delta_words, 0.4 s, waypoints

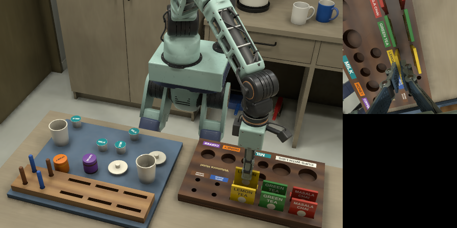R 208 859 852, 1 100 0, -30 0 -95, 6. Base. Camera 965, 0 61 79, 100 0 0

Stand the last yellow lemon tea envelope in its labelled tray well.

R left 2 down 3 tipnear 1 ccw 1 open 1
